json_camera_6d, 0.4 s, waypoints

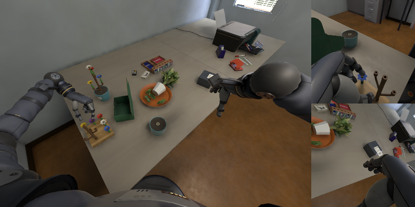R 236 -9 457, 0 62 79, 12 -78 61, 96, tips 15 -12 123, 21 106 124, 4 106 125, -13 107 122, -28 104 102. L -345 71 585, 8 96 26, -99 11 -8, 24, tips 15 -20 124, 15 -74 125, 6 -43 75, -10 -40 66, -21 -39 60. Base. Camera 682, 0 -62 -79
{"right": {"position": [0.236, -0.009, 0.457], "rotation": [-0.993, -0.093, 0.073, 0.118, -0.780, 0.614], "gripper": 0.096, "thumb": [0.015, -0.012, 0.123], "index": [0.021, 0.106, 0.124], "middle": [0.004, 0.106, 0.125], "ring": [-0.013, 0.107, 0.122], "little": [-0.028, 0.104, 0.102]}, "left": {"position": [-0.345, 0.071, 0.585], "rotation": [0.106, 0.252, -0.962, -0.991, 0.107, -0.081], "gripper": 0.024, "thumb": [0.015, -0.020, 0.124], "index": [0.015, -0.074, 0.125], "middle": [0.006, -0.043, 0.075], "ring": [-0.010, -0.040, 0.066], "little": [-0.021, -0.039, 0.060]}, "base": [0.000, 0.000, 0.000]}

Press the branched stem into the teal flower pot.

{"right": {"position": [0.236, -0.009, 0.457], "rotation": [-0.993, -0.093, 0.073, 0.118, -0.780, 0.614], "gripper": 0.096, "thumb": [0.015, -0.012, 0.123], "index": [0.021, 0.106, 0.124], "middle": [0.004, 0.106, 0.125], "ring": [-0.013, 0.107, 0.122], "little": [-0.028, 0.104, 0.102]}, "left": {"position": [-0.345, 0.078, 0.587], "rotation": [0.108, 0.254, -0.961, -0.991, 0.107, -0.083], "gripper": 0.024, "thumb": [0.015, -0.020, 0.124], "index": [0.016, -0.074, 0.125], "middle": [0.006, -0.044, 0.074], "ring": [-0.010, -0.040, 0.066], "little": [-0.021, -0.039, 0.060]}, "base": [0.000, 0.000, 0.000]}
